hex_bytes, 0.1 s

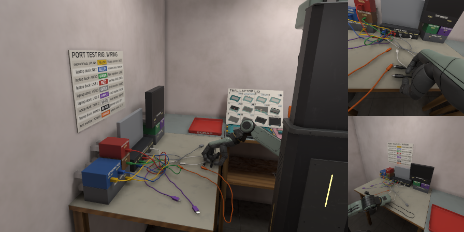R 196 545 1041, -28 90 -32, -83 -6 56, 6, tips 22 39 129, 24 74 131, 8 52 90, -13 48 80. Base. Camera 545, 0 27 96, 100 -1 0

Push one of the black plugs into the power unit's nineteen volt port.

8027FF809800800800F2B800800800800800800800800800800800800800800800
